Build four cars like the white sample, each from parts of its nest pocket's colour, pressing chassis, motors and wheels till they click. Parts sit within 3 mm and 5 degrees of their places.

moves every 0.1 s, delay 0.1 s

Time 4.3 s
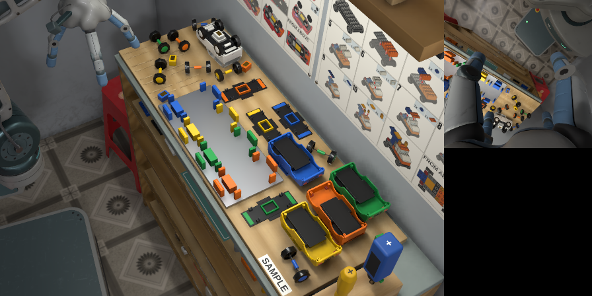C551 R429709488500600500466500594161t500407658i593500658m500593658r407500658e385653434

hold
B500500498
B501500493
B501500486
B501500478
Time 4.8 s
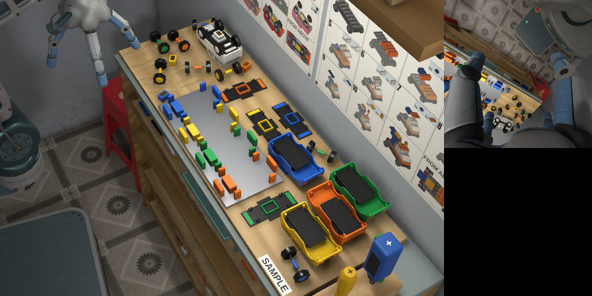C551 R429709487500600500468500595161t500407658i593500658m500593658r407500658e385653434

B502500471
R500500499 B503500464
B504500459
B504500453
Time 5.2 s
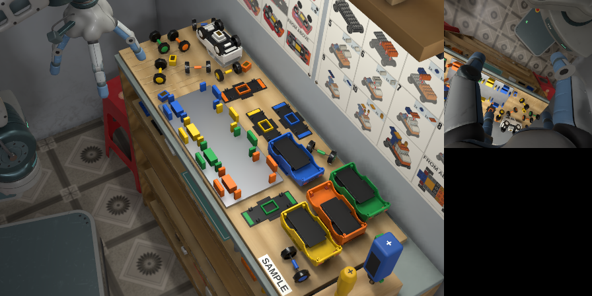C551 R433709478500600500477500597161t500407658i593500658m500593658r407500658e384653431

B504500448
B504500442
B505500438
B505500433
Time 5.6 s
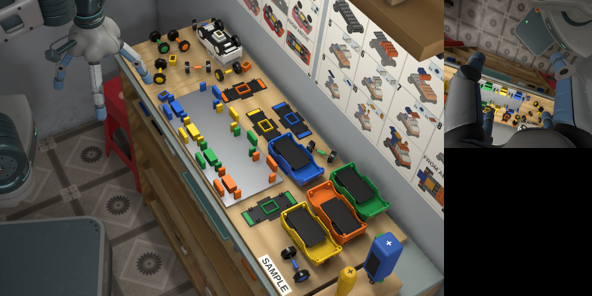C551 R438709463500600500493500600161t500407658i593500658m500593658r407500658e381653424

B506500429
R500500499 B506500425
B506500423
B506499420
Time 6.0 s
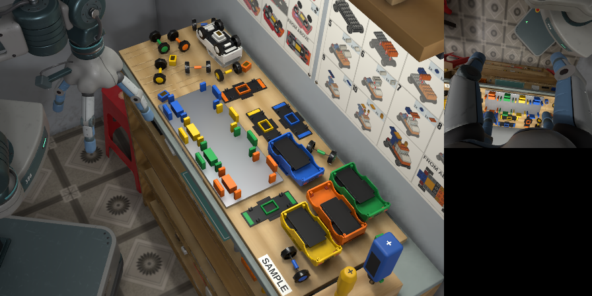C551 R440709441500600500515500599161t500407658i593500658m500593658r407500658e377653416

B506499418
B507499417
B507499417
B507499417
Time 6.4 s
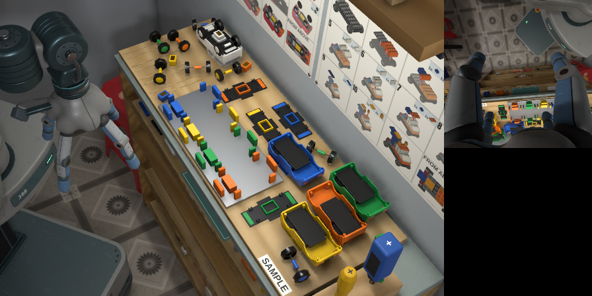C551 R436709417500600500539500592161t500407658i593500658m500593658r407500658e369653409

B506499418
B506499419
B506499421
B506499424
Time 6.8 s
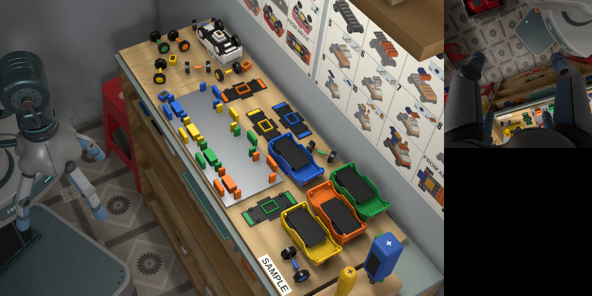C551 R427709394500600500561500579161t500407658i593500658m500593658r407500658e359653403

B506499427
B506499430
B505499435
B504499440
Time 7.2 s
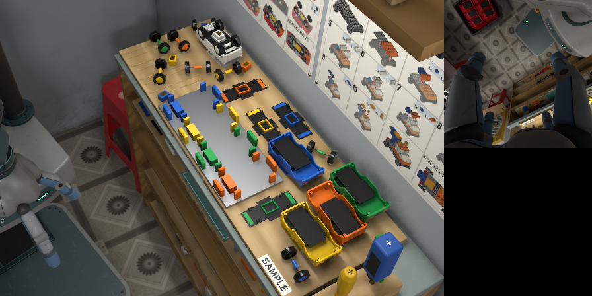C551 R414709376500600500577500563161t500407658i593500658m500593658r407500658e350653400

B504499444
B504499449
B504499455
B503500462
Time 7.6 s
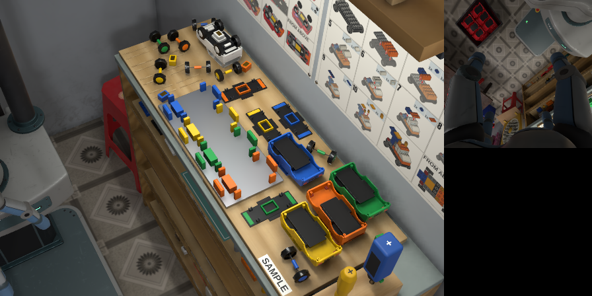C551 R402709365500600500587500550161t500407658i593500658m500593658r407500658e342653400

R501499501 B502500468
B502500474
B501500480
B501500487
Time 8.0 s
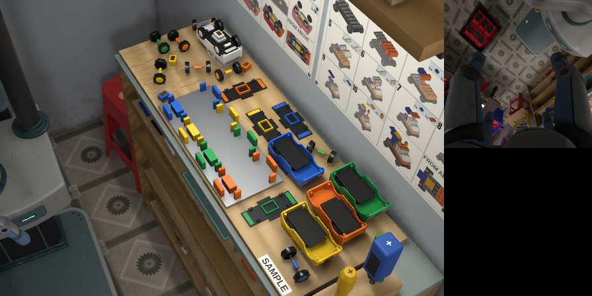C551 R394709360500600500591500541161t500407658i593500658m500593658r407500658e338653400

hold
R501500500 B501500501
B502500508
B503500516
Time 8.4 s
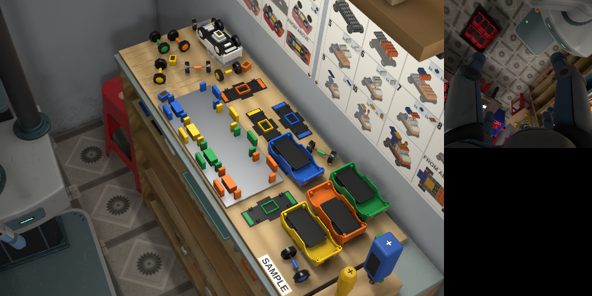C551 R393709359500600500592500540161t500407658i593500658m500593658r407500658e337653400

B505500524
B507500530
B509500535
B511500541
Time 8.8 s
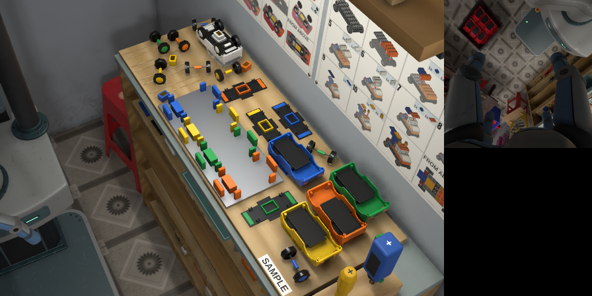C551 R401709360500600500588500547161t500407658i593500658m500593658r407500658e341653397

B512500547
R501500500 B514500553
B515500558
B516501564
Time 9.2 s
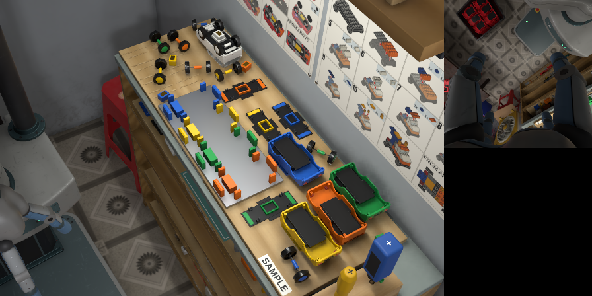C551 R416709363500600500581500559161t500407658i593500658m500593658r407500658e350653391

B517501569
R500500501 B519501572
B520501575
B520501580
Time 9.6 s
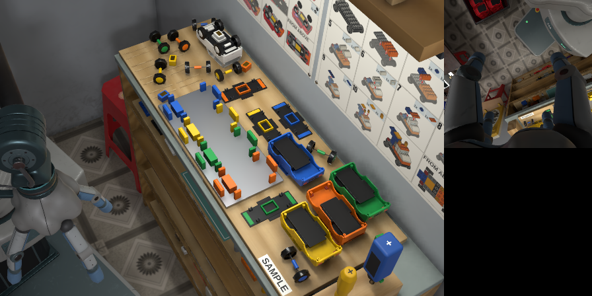C551 R435709371500600500567500574161t500407658i593500658m500593658r407500658e365653385

B520502583
B521502585
B522502585
B522502585
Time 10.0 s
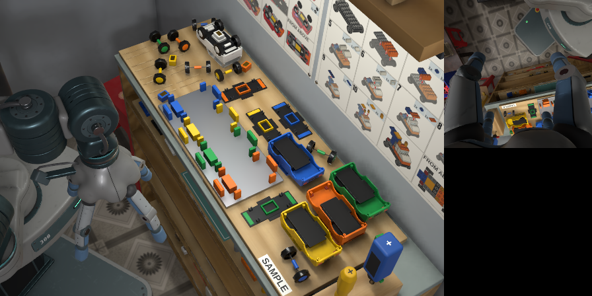C551 R456709386500600500547500588161t500407658i593500658m500593658r407500658e384653382

B522502586
B522502585
B522502584
B522502583
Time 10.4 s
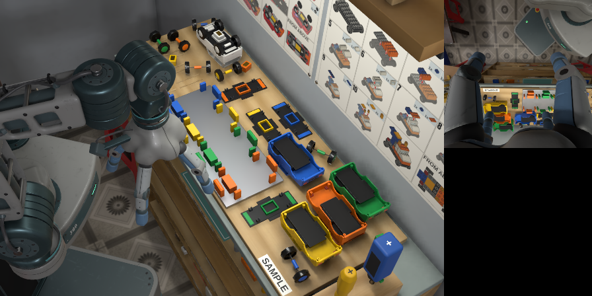C551 R473709406500600500523500597161t500407658i593500658m500593658r407500658e405653384

B521502581
B520502578
B520502574
B519502570
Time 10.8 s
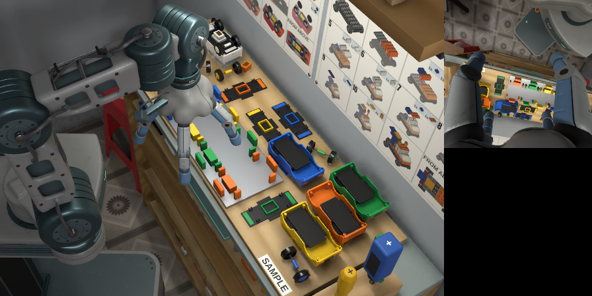C551 R484709428500600500498500600161t500407658i593500658m500593658r407500658e424653390

B518502566
B516502562
B515502557
B514501552
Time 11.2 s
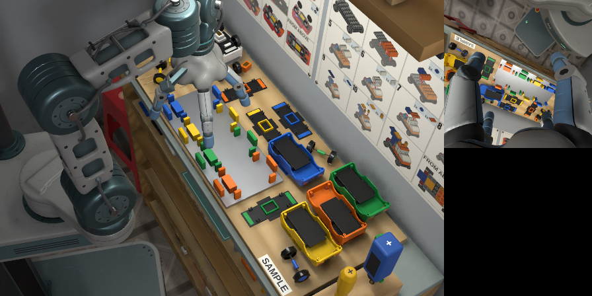C551 R489709449500600500478500598161t500407658i593500658m500593658r407500658e438653400

B513501546
B511501541
B509501536
R500500499 B508501530
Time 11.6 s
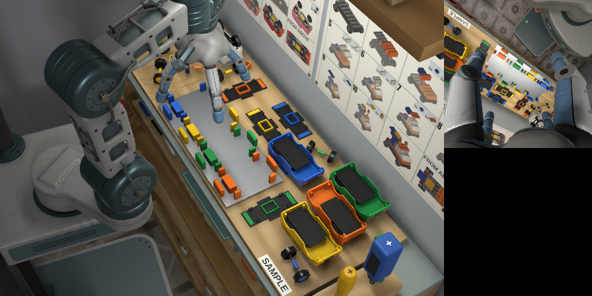C551 R490709463500600500465500593161t500407658i593500658m500593658r407500658e447653408

B506501524
B504501517
B503501511
hold
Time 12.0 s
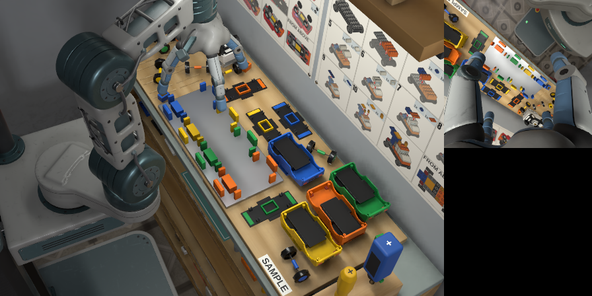C551 R490709470500600500458500591161t500407658i593500658m500593658r407500658e451653412

R501500500
hold
hold
R500500500
